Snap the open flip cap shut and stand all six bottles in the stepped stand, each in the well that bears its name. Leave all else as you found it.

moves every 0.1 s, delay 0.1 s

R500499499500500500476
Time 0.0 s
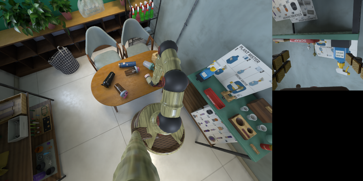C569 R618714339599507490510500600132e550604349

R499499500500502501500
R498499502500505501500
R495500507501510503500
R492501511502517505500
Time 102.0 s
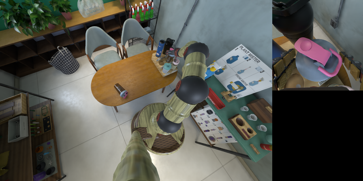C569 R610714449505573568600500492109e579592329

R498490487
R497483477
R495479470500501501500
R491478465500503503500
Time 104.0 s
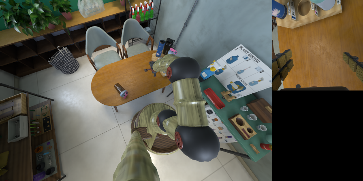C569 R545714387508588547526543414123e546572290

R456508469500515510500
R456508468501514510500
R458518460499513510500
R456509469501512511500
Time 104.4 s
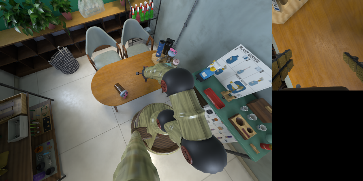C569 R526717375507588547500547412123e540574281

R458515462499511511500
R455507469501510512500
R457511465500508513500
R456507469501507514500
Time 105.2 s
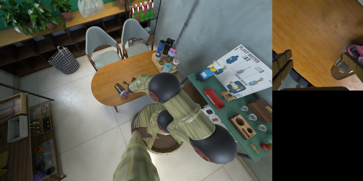C569 R487726348490586550457542420123e528574276

R458507470498512518500
R463506474498513517500
R471504479498512515500
R481502486499508511500
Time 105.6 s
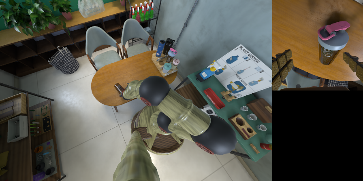C569 R470729336480583553433528431123e520576274

R490500492499504507500
R497500496
R500499499
R500498500500500501500
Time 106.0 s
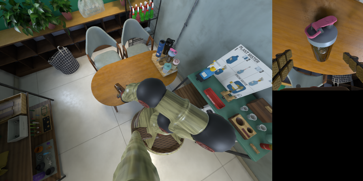C569 R466730333476581553427521435123e517578273

hold
hold
R502503499
R503508500500499500500
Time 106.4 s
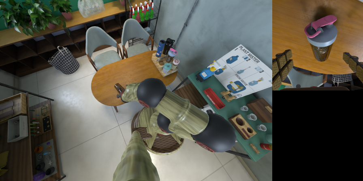C569 R466730333476581553427521435123e517578273

R503515500
R502521500
R501527499e477519516
R501529499e473521519
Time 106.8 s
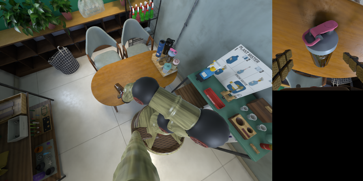C569 R466738334476581553427521435123e513582277

R501527499e475522518
R502524499e480521514
R501516499
R501509499e489510508
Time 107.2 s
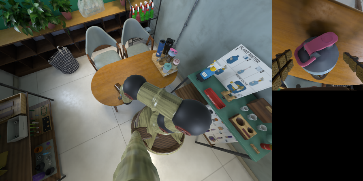C569 R467749333476581553427521435123e503590283

R501502499e492505506
Re497503502
R501499499
R501498500500500500460
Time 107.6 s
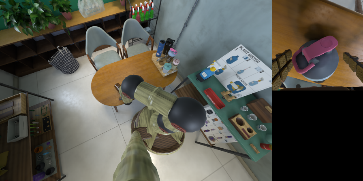C569 R467752333475581553427521435123e501593285

R501498500500500500460
R501498499500500500460
hold
hold
R501499500500500500460
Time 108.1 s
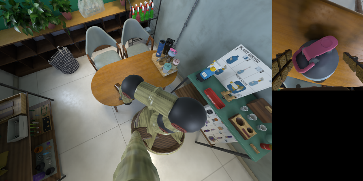C569 R467752333476581553427521435120e501593285

R501499500500500500460
R500498499501500500460
R500498499501500500460
R501498499500500501490
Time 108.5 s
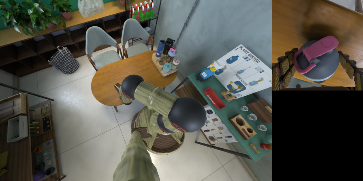C569 R467752333476581553427521435096e500593285

R501498500500500501490
R501498500500500500490
hold
hold
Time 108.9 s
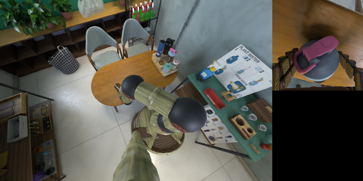C569 R467752333476581553427521435095e500593285

hold
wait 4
R502498500
R503498500
hold
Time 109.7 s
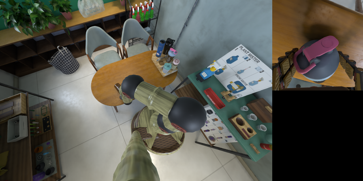C569 R467752333476581553427521435095e501593285

hold
hold
R501488500
R501478499
R501471499
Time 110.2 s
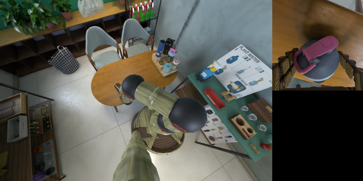C569 R468750333476581553427521435095e502592285

R501470499
R500474500
R500481500
R500490500
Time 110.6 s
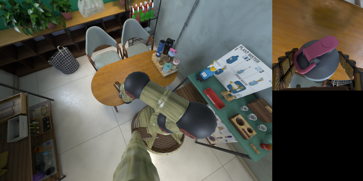C569 R467739333475581553427521435095e505581282

hold
hold
hold
R502496500
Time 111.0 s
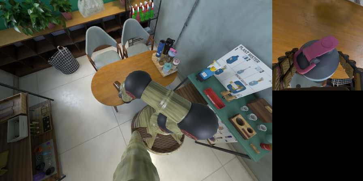C569 R467737333476581553427521435095e506580282

R505492503501498499500
R509486507502495497500
R518476514504492493500
R526469521505489491500
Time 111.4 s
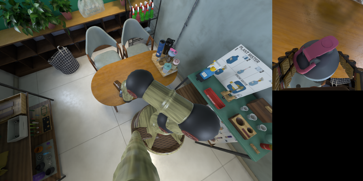C569 R469734335476581553430523432095e508577282

R533470528506489489500
R539475532508490487500
R540480534508491485500
R541484534508492485500
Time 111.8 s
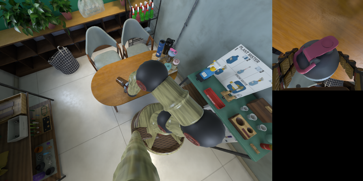C569 R482722347479580556448539424095e518567285

R541486534507494485500
R542487534507494484500
R541486535506494483500
R542486534505494483500
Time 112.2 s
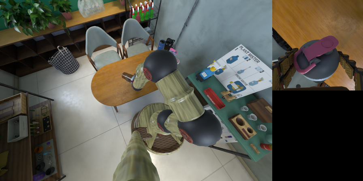C569 R499716362490578562468556424095e524563292

R541486534505493483500
R541486534504491483500
R541486534503491482500
R542485535502491482500
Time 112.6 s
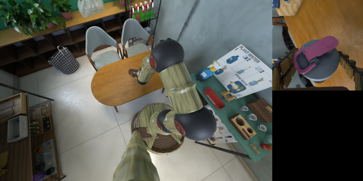C569 R517711376501575566493566425095e530560298

R541486535502490482500
R541486534502490482500
R541486533501490482500
R541485534501490481500
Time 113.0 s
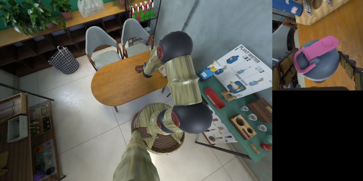C569 R534706391510573568522565427095e536559305

R541485535501491481500
R541486534501491481500
R541485534500491481500
R541486534499491480500
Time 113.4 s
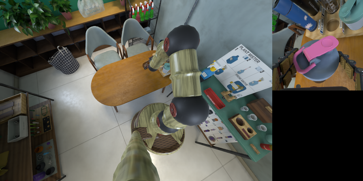C569 R551700407519568570550555433095e543559312

R541489534498490480500
R540494534498490480500
R540502534496489480500
R538510532494488480500
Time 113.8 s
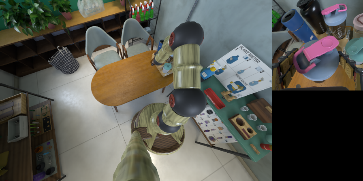C569 R569696422528564572573534441095e549561319

R534516528494488482500
R528517523494489485500
R519513516496492489500
R511507509498495493500
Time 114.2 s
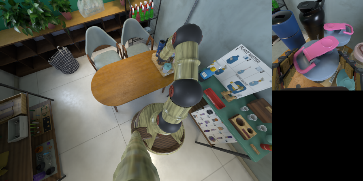C569 R583703434532563571588507454095e556570329

R504502503499497497500
hold
hold
hold
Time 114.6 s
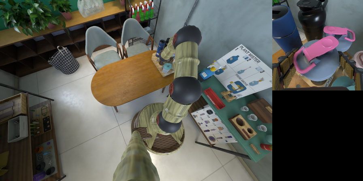C569 R586705437532562571591501458095e558573332

hold
hold
R499498499
hold
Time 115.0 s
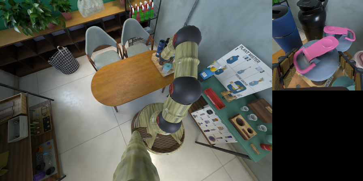C569 R586705437532562571591501458095e558573332

hold
hold
R499500499
R499502499
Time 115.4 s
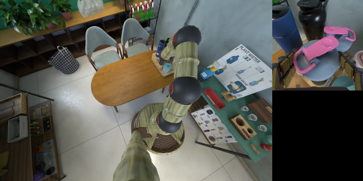C569 R586706437532562571591501458095e558573332

R500504499501500499500
R500504499
R500503499
R500502499
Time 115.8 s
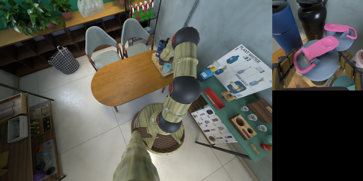C569 R586708437533562572591500458095e558575333

R500503498
R500504499
R500504499
R500504499
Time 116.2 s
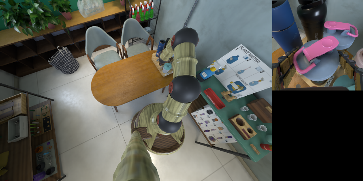C569 R586710437533562572591500458095e558577334

R499504499
R499503499
R500503499
R500503499
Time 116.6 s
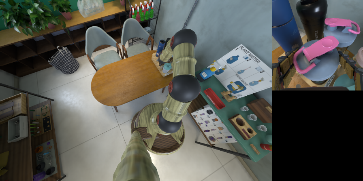C569 R586713437533562571591500458095e558579335

R500504499
R500505499
R500498499
hold
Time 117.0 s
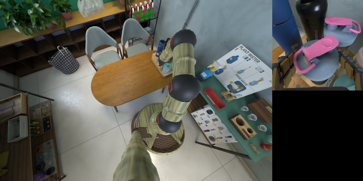C569 R586714438533562571591500458095e558580336

hold
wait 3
R500499499500500500514
hold
hold
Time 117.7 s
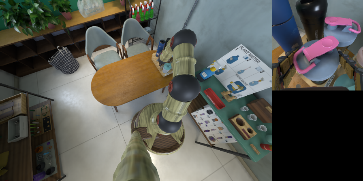C569 R586714437533562571591500458095e558579335

hold
hold
hold
R500497498
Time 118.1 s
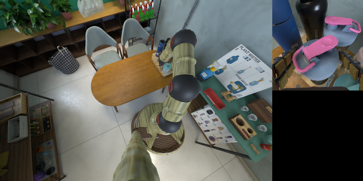C569 R586714437533562571591500458109e558580335

R499496497
R498494494
R495490488
R492485482
